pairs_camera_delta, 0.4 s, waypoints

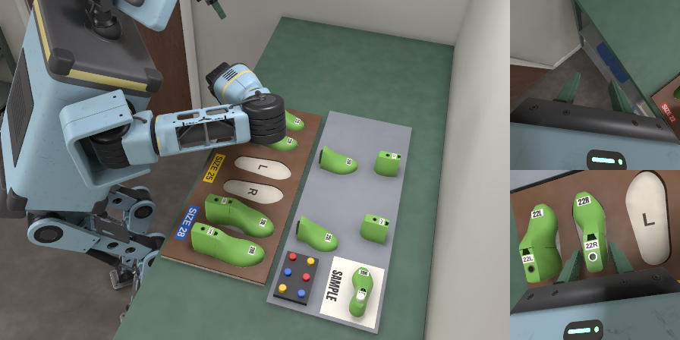R 12 -108 1525, 49 69 54, -30 71 -64, 52. L -120 -530 1699, 39 48 78, 38 69 -61, 53. Base. Camera 1099, 0 -67 -74

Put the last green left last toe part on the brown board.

R: position x=+0 y=-5 z=-6 rotation rx=+0.1 ry=-0.1 rz=-0.1 grip=+1 | L: position x=+0 y=+0 z=+0 rotation rx=+0.0 ry=-0.4 rz=-0.2 | base forward=+0 left=+0 turn_left=+0.0
